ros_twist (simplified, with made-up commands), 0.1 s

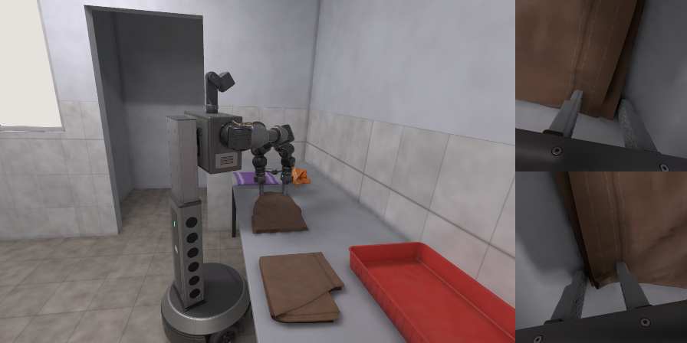R 399 12 17, 2 -16 -99, -42 -90 14, 39. L 539 -52 17, -14 -9 -99, 41 90 -14, 46. Base. Camera -477 -1204 638, 54 79 -30, 83 -56 4

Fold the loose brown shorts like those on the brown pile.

right_twist: {linear: {x: 0.000, y: -0.014, z: -0.010}, angular: {x: 0.00, y: 0.00, z: 0.00}}
right_gripper: {position: 0.026}
left_twist: {linear: {x: -0.006, y: -0.006, z: 0.000}, angular: {x: 0.00, y: 0.00, z: 0.00}}
left_gripper: {position: 0.036}
cmd_vel: {linear: {x: 0.000, y: 0.000}, angular: {z: 0.00}}
